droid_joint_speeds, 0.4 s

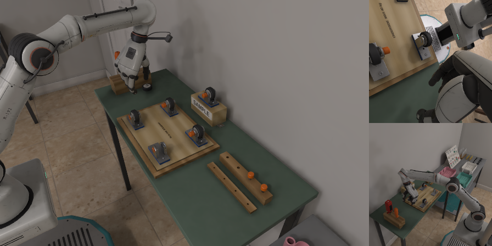R joints -18 41 53 -40 133 119, 653 225 109, 21 35 -91, -85 -39 -34, 40, tips 21 24 176, 22 109 178, 9 62 105, -14 57 94, -30 55 85. Torso joints 356. Base. Camera 321 -718 665, 39 68 -62, 85 -52 -3

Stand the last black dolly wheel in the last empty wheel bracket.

[0.23, 0.48, -0.55, 0.72, 0.30, 0.25, 0.70, 0.000, 0.000, 0.000, 0.000, 0.000, 0.000, 0.000, 0.000, 0.000, 0.000, 0.000, 0.000, 0.000, 0.000, 0.000, 0.000, 0.000, 0.000, 0.000]
